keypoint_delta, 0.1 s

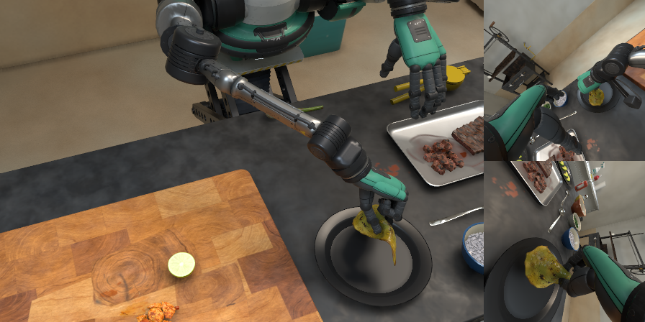R 274 842 597, 8 89 -44, 99 0 17, 0, tips 12 38 123, 18 53 125, 6 45 63, -10 43 56, -22 41 51. L 297 648 758, 0 100 0, -34 0 94, 96, tips 15 12 123, 21 -106 124, 4 -106 125, -13 -107 122, -28 -104 102. Camera 935, 1 74 67, 100 -1 0

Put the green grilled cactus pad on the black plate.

R525531493494497497495497496t505523490i503478489m500499501r500500500l500500500 L499500500
